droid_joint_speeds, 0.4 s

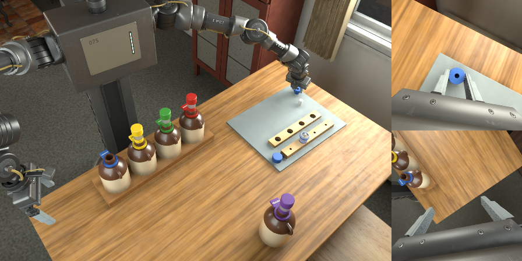R joints 127 39 -133 73 -69 42 -131, 601 -394 389, 6 25 -97, 97 -26 0, 110. L joints 70 61 -121 33 -53 8 6, 369 839 44, -14 38 -91, 94 35 0, 34. Torso joints 760. Base. Camera 1208 -290 1234, -55 34 -76, 52 85 0

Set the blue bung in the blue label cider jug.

[0.00, 0.00, 0.00, 0.00, 0.00, 0.00, 0.00, 0.00, 0.39, 0.30, 0.06, 0.78, -0.18, -0.51, -0.02, 0.73, 0.000, 0.000, 0.000, 0.000]
